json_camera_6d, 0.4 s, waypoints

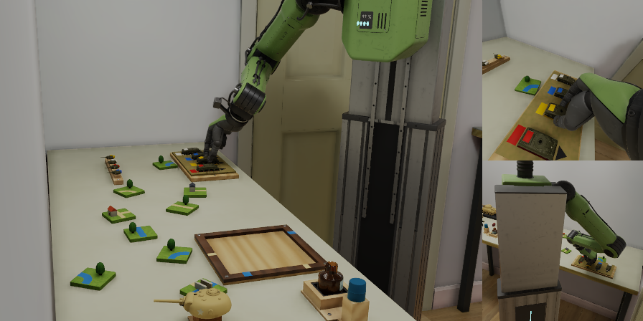R -91 -12 1612, -34 93 15, -33 -27 90, 12, tips 16 29 124, 16 65 126, 7 45 63, -10 43 56. Base. Camera 463, 3 -96 -27
{"arm": {"position": [-0.091, -0.012, 1.612], "rotation": [-0.881, -0.253, -0.400, -0.333, -0.271, 0.903], "gripper": 0.012, "thumb": [0.016, 0.029, 0.124], "index": [0.016, 0.065, 0.126], "middle": [0.007, 0.045, 0.063], "ring": [-0.010, 0.043, 0.056]}, "base": [0.000, 0.000, 0.000]}

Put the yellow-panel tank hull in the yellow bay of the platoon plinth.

{"arm": {"position": [-0.091, -0.008, 1.613], "rotation": [-0.882, -0.253, -0.398, -0.332, -0.266, 0.905], "gripper": 0.000, "thumb": [0.017, 0.038, 0.122], "index": [0.017, 0.056, 0.123], "middle": [0.007, 0.045, 0.063], "ring": [-0.010, 0.042, 0.056]}, "base": [0.000, 0.000, 0.000]}
